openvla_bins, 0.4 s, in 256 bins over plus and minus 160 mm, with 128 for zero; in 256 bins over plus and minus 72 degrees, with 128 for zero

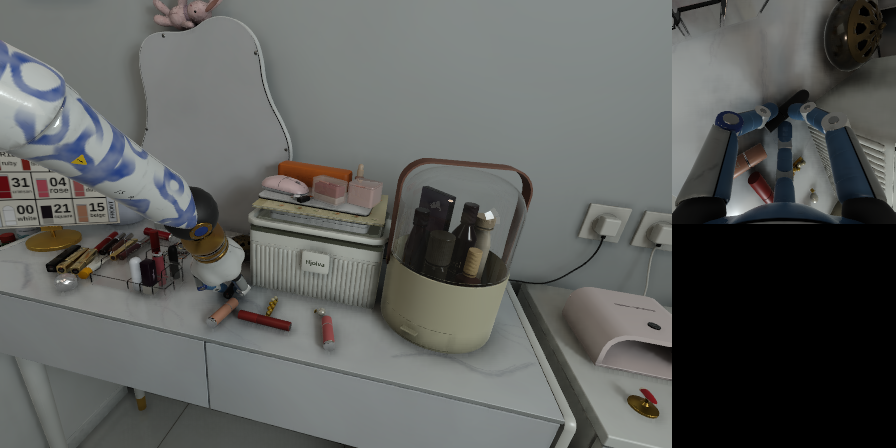R -209 118 692, -3 53 85, 91 -33 24, 14, tips 0 -17 148, 12 7 147, -12 8 147. Base. Camera 419, 9 -92 -39

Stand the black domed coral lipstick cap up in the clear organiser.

127 132 119 128 128 128 24 128 129 128 129 129 128 127 128 128 128 128 128
